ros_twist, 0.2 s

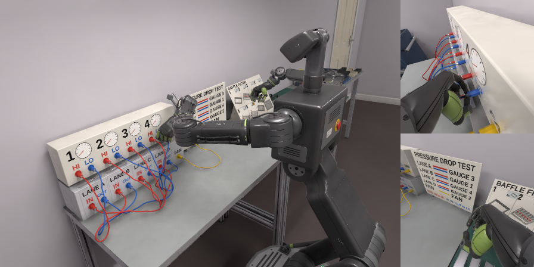R 478 -397 204, -9 50 -86, 98 18 0, 4, tips 18 33 106, 18 61 108, 6 43 74, -10 40 66, -22 39 59. L 624 223 172, 47 -6 -88, 2 -100 8, 0, tips 16 -36 106, 20 -56 108, 7 -45 63, -10 -43 56, -22 -42 51. Base. Camera -331 972 738, 62 -66 -42, -75 -66 -6

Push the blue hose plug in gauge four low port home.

right_twist: {linear: {x: -0.002, y: 0.001, z: 0.001}, angular: {x: 0.00, y: 0.00, z: 0.00}}
right_gripper: {position: 0.004}
right_thumb: {thumb_x: 0.000, thumb_y: 0.000, thumb_z: 0.000}
right_index: {index_x: 0.000, index_y: 0.000, index_z: 0.000}
right_middle: {middle_x: 0.000, middle_y: 0.000, middle_z: 0.000}
right_ring: {ring_x: 0.000, ring_y: 0.000, ring_z: 0.000}
right_little: {little_x: 0.000, little_y: 0.000, little_z: 0.000}
left_twist: {linear: {x: 0.002, y: 0.000, z: 0.003}, angular: {x: 0.00, y: 0.00, z: 0.00}}
left_gripper: {position: 0.001}
left_thumb: {thumb_x: 0.000, thumb_y: 0.000, thumb_z: 0.000}
left_index: {index_x: 0.000, index_y: 0.000, index_z: 0.000}
left_middle: {middle_x: 0.000, middle_y: 0.000, middle_z: 0.000}
left_ring: {ring_x: 0.000, ring_y: 0.000, ring_z: 0.000}
left_little: {little_x: 0.000, little_y: 0.000, little_z: 0.000}
cmd_vel: {linear: {x: 0.000, y: 0.000}, angular: {z: 0.00}}
